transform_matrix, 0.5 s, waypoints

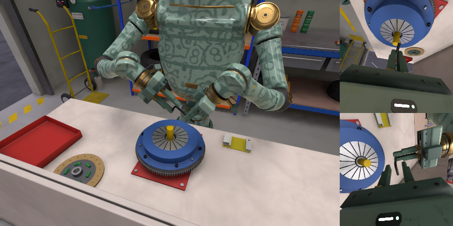R 408 -2 259, 2 79 -62, 0 62 79, 30. L 400 52 224, 0 -61 -79, 100 -2 2, 6. Base. Camera 925 170 642, -75 -27 -60, -33 94 -1
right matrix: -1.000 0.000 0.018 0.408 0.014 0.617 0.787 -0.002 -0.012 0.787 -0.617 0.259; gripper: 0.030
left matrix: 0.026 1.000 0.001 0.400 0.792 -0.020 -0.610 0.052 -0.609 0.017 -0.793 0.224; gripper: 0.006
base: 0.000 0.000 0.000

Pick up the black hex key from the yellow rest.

right matrix: -1.000 -0.007 0.009 0.407 0.002 0.622 0.783 0.026 -0.011 0.783 -0.622 0.237; gripper: 0.000
left matrix: 0.026 1.000 0.001 0.400 0.792 -0.020 -0.610 0.052 -0.610 0.016 -0.792 0.224; gripper: 0.000
